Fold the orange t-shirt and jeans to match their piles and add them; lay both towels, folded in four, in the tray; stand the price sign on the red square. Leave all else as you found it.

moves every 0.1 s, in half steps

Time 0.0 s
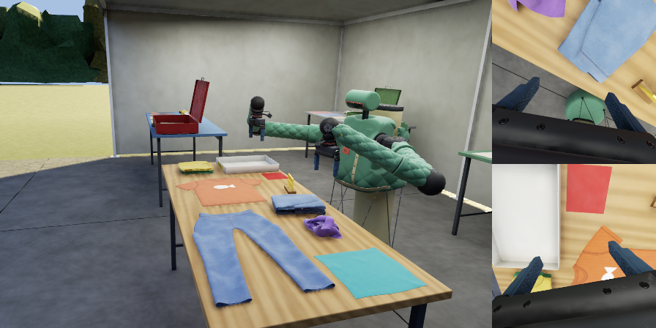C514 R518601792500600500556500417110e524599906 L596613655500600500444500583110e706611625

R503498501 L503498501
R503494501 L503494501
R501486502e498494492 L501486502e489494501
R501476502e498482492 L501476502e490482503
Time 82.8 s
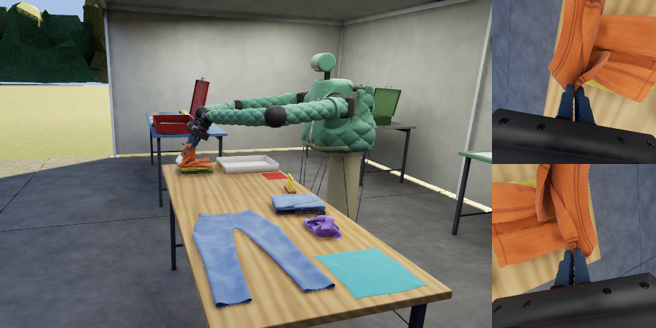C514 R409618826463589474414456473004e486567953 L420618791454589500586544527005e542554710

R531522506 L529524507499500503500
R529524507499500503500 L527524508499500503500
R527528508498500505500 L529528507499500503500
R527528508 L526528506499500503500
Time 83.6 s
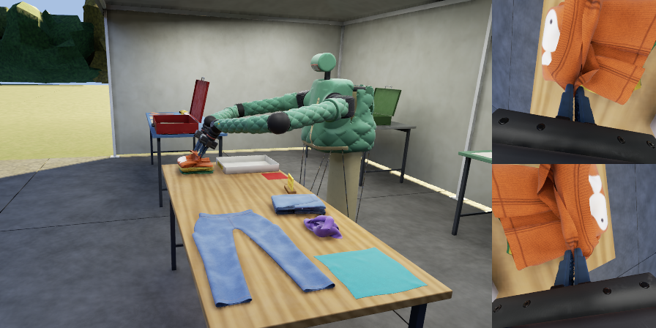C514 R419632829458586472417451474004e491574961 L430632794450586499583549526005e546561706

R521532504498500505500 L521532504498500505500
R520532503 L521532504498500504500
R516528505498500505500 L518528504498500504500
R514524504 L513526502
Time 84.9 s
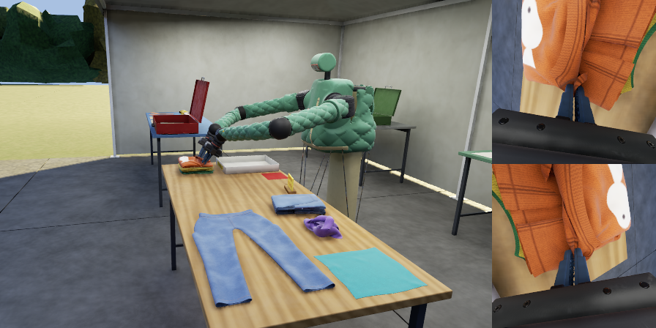C514 R424643830454584471419447475004e493579964 L435642796445584498581553526005e548568705

R507500501498500505500 L507502501498500505500
R508502502498500505500 L510502501498500505500
R507502501498500505500 L507500501498500505500
R507502501498500508500 L507502501498500505500
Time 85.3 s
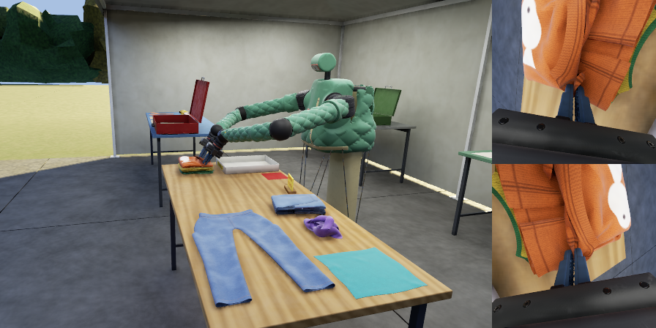C514 R426644831451582470421443475004e494580965 L436643796442581497578557525005e549569705

R507502501 L507502501498500505500
R505500502499500503500
R503496498
hold
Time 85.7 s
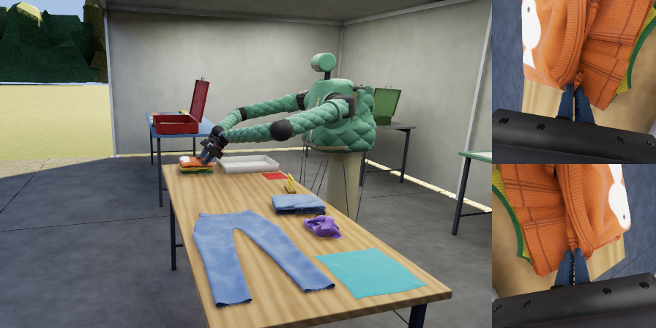C514 R426644831449580469423442476004e495581966 L437644797440580496577559525005e549570704

hold
R502496499501500502520 L503498498498500501519
Le492498509
hold
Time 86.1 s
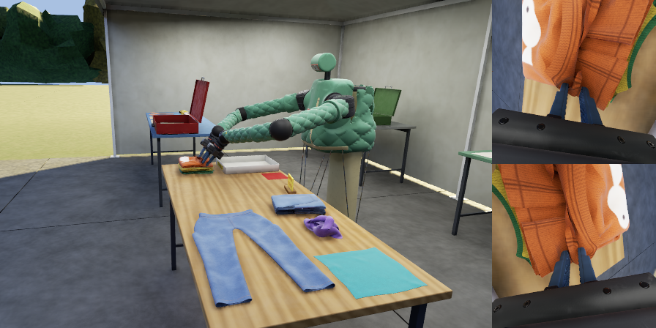C514 R426644831449580470423441476024e495581966 L437644796440580495577559524024e549569705

hold
L503496501
hold
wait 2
R513498502 L510496501
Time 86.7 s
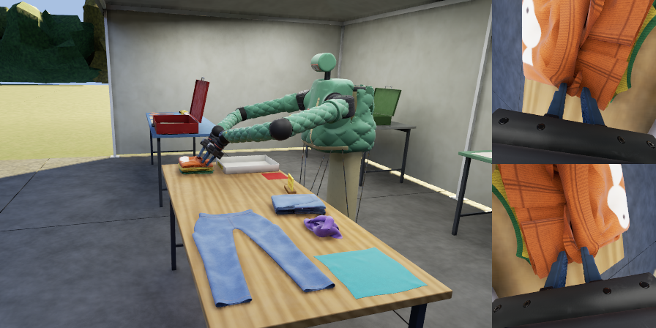C514 R426644831448580469423441476024e495581966 L437644797440580495577559524024e549569705

R521498504 L520496503
R529496507 L529496507
R534496508 L534496511
R534496508 L533496509
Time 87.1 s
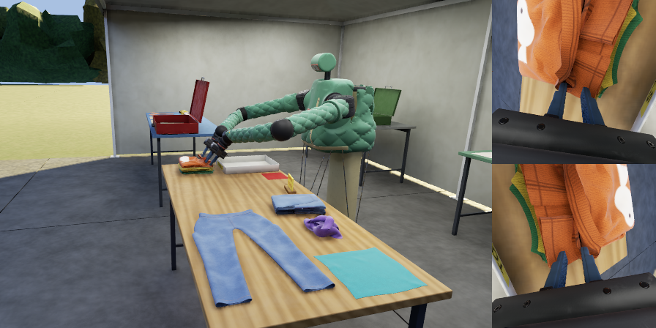C514 R432644833448580469423441476024e497582969 L443644799440580495577559524024e550569703

R531496510 L532496507502500499500
R530492508501500497500 L531494506502500496500
R527488508501500493500 L529488507502500495500
R526478506503498489500 L527478508502500492500
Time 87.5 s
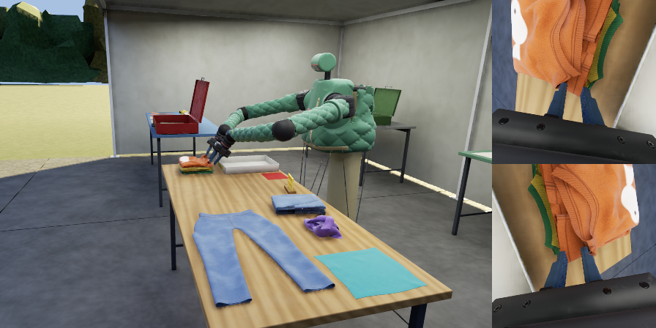C514 R438642835451582470421444475024e498581972 L449642800443582496579556525024e552569701

R524472505505500488500 L525470507503500489500
R518466504505500488500e488478491 L516466505504500486500e493476504
R510464501504500486500e486476487 L510468501506500485500e491476508
R504466500506500485500 L504466500506500485500
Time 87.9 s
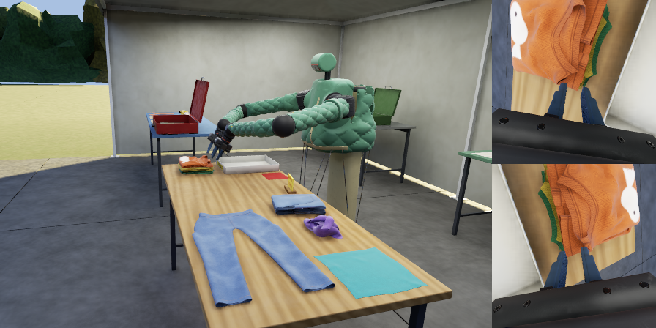C514 R441635836460587472416453474024e497576973 L452635801451587499584547527024e551564701

R503466498506500485500 L502466499506500485500
R502466499505500484500 L502468499505500484500
R499464498505500484500 L502466499505500484500
R498464497505500484500 L499462498505500484500
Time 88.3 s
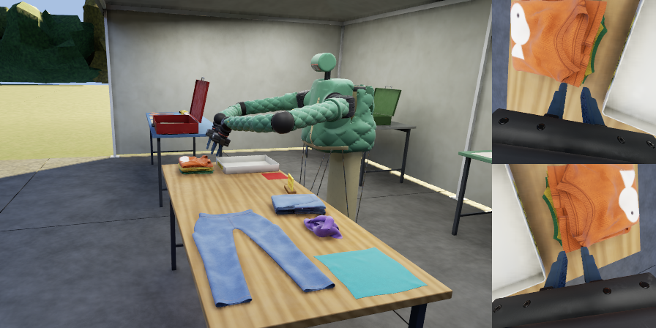C514 R441629836471592476411464472024e495572970 L452628801462592503589536528024e550559701

R498464497506500485500 L498464497505500484500
R496462498506500485500 L496464498506500485500
R496464498505500484500 L495464496506500485500
R494466497506500485500 L494466497504500486500
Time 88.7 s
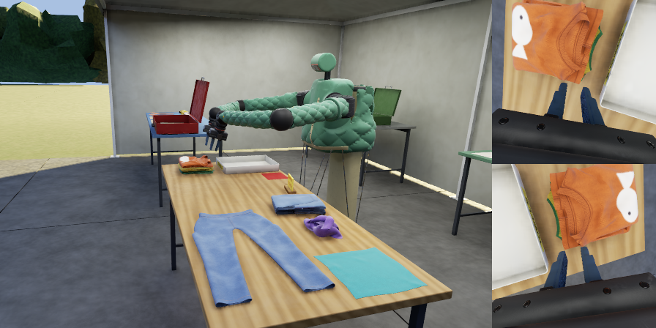C514 R439621835482596479407476471024e492568967 L450621801473596506593524529024e549556702

R493468495505500488500 L493470495503500489500
R494476494504500491500 L494476497502500492500
R498482497502500495500 L496482498503500494500
R499488498501500497500
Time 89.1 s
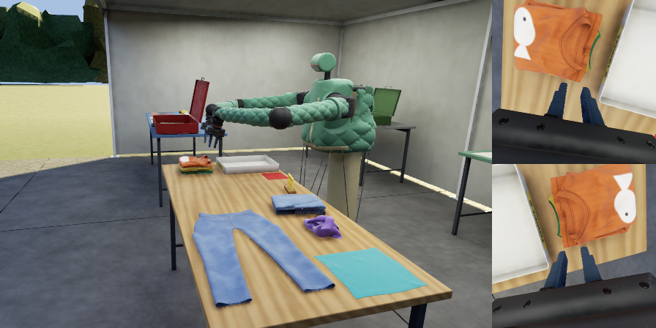C514 R438617835488597481406483470024e490566963 L448617800479597509594518530024e547554704

hold
hold
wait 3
L501498497
hold
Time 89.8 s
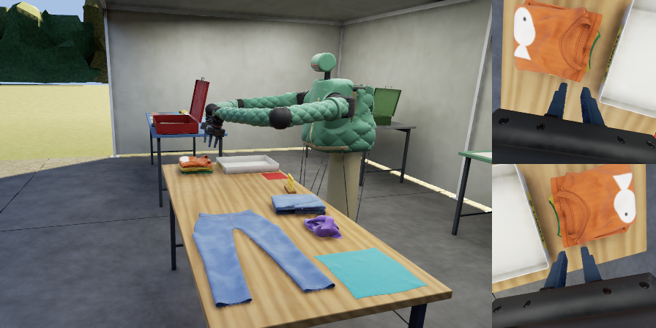C514 R438617834488598482406483470024e490565963 L448617800479597509594518530024e547554704

hold
hold
R490496494499500498500 L489496497e485500518
R474498487498500497503 L474498494503500498503
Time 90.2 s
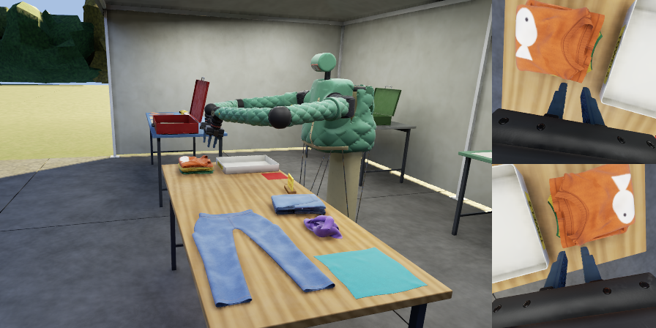C514 R436617834489598481406483470024e490566962 L446617800479597509594517530024e547554704

R460500479497500495500 L457500492505500497500
R452502476497500495506 L447502488507500496503
R450502476497500495500 L446502489507500496500
R452502476496498493500 L447504491507500496500
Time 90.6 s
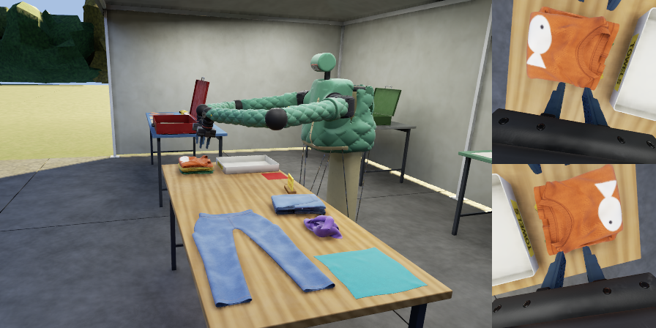C514 R425618829494598479405488470030e487567954 L434618798483598514594512530030e543556709

R456504479496498493500e482508444 L451504491507500496500
R458506478496500493504e482506444 L455506493507500496504
R460508479496500493500e484512443 L457508492508500498500e472522544
R464510481496500493500 L462512494508500498500e472522544
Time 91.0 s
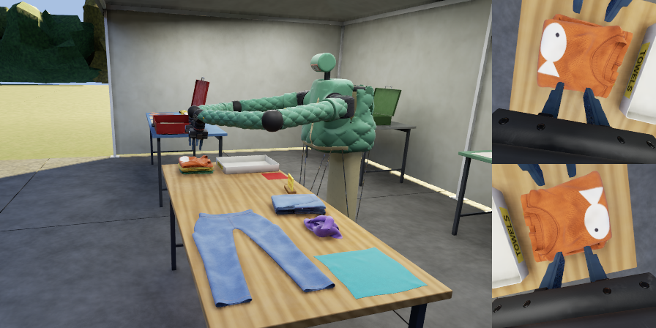C514 R415621824501597476405493470034e484568946 L423621796487597520595507531034e539559716

R466510480496500493500 L461510492508500498500
R470514483497500495504 L465514495507502496505
R471516482497500495500 L468514495507500496500
R473516485496500493500 L472516495506500499500
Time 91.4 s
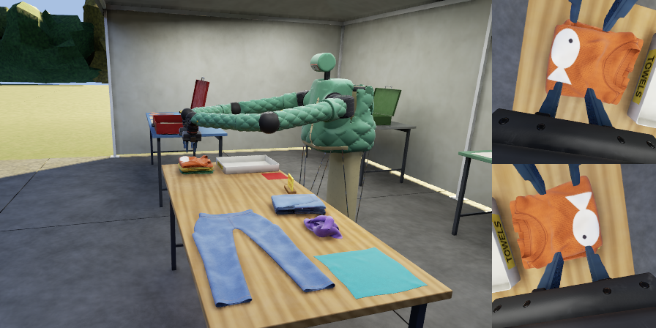C514 R408624821505596474405497470038e482570938 L416624795490596524595503531039e535563722

R477518483496500493500 L473518497506500499500
R480520486498500497500 L475520496505500497500
R482530485499500498500 L478530498504500500500
R484538488497500499503 L483540498
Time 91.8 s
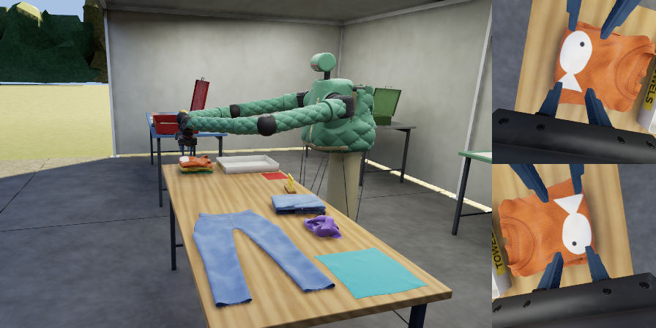C514 R402631817509595472405500470038e481573930 L409631794491595529595500530039e532567728

R491542492 L490544499e483532544
R498542497 L496540500501500502500e487526537
R502540499 L501538497
R502532499 L503534498
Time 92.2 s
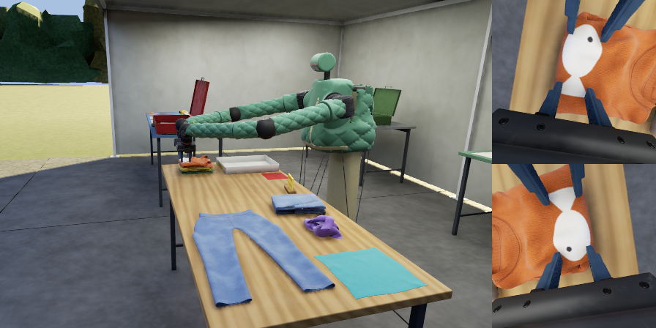C514 R401641817509595471405500470041e482578927 L408641795491595529595500530039e531572731

R503522498500500500497 L503524501
R503516498 L502514499
L503508498
hold
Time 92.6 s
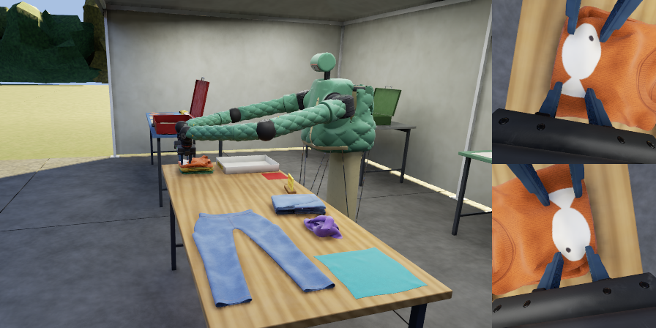C514 R401644817510595471405500470038e482579927 L408645795490595529595500530039e531574732

hold
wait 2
R502498499500500500503
hold
R504498500
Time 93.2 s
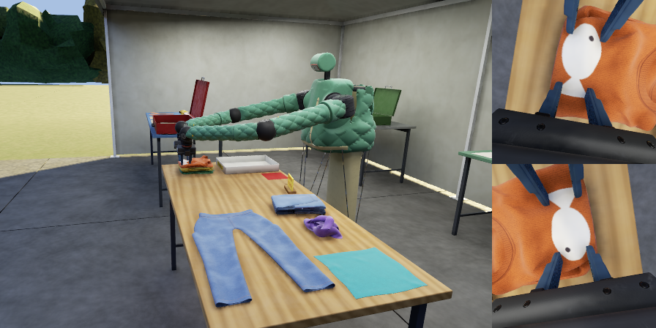C514 R401644817510595471405500470041e482580926 L408645795490595529595500530039e531575732

R504498500501500502497
hold
R502496499500500500500
R502498499
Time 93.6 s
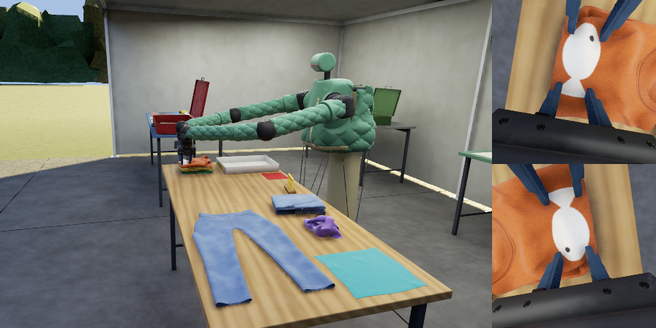C514 R401645817509595471405500470038e482580927 L408645795490595529595500530039e531575732

R503500498 L502500499
R503504498 L503504501
R502506499 L503508501
R502508499500500500503 L503510498
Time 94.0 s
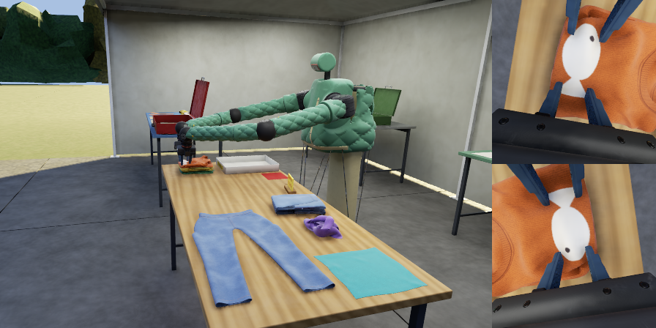C514 R401645817509595471405500470038e482580926 L408645795490595529595500530039e531575732

R503510498 L503512498
R503512498 L503514501
R502512499 L503514501
hold
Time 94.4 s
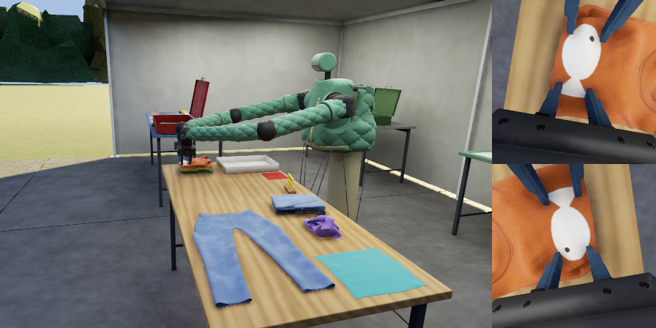C514 R401646817509595470405500470041e482580926 L408646795490595530595500531039e531576733

R504512500
R504512500500500500497
R503512498500500500490
R503512498501500502490
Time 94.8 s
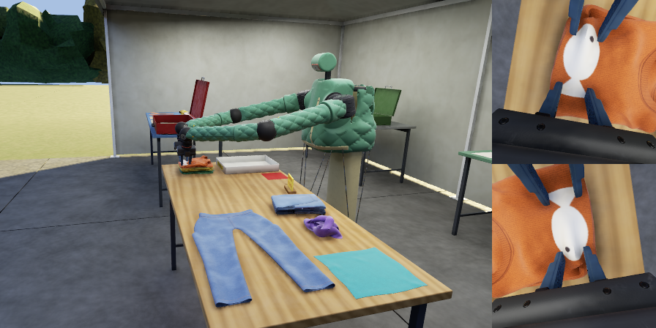C514 R401646817510595470405500470032e482581925 L408646795491595530595500531039e531576733

R503512498501500502508
hold
hold
hold
hold
